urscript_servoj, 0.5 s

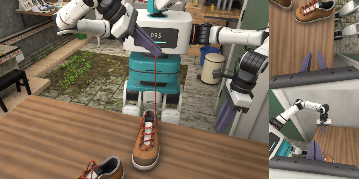R joints 109 24 -74 69 -45 87 -26, 463 17 424, -18 71 -69, 97 1 -24, 4. L joints 108 50 -104 88 -72 86 126, 508 267 171, 0 -14 -99, -100 0 0, 24. Torso joints 323. Base. Camera 1118 31 695, -83 -11 -54, -14 99 1
servoj([1.9029, 0.4267, -1.2905, 1.2069, -0.7770, 1.5224, -0.4617]) # right
rq_move(248) # right
servoj([1.8894, 0.8714, -1.8163, 1.5317, -1.2525, 1.4968, 2.2049]) # left
rq_move(206) # left
set_torso([0.323])
set_base([0.000, 0.000, 0.0000])

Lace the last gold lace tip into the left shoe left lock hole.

servoj([1.8417, 0.2271, -1.4269, 1.1055, -0.8895, 1.4446, -0.6261]) # right
rq_move(254) # right
servoj([1.8903, 0.8716, -1.8159, 1.5330, -1.2521, 1.4972, 2.2061]) # left
set_base([0.000, 0.000, -0.0001])
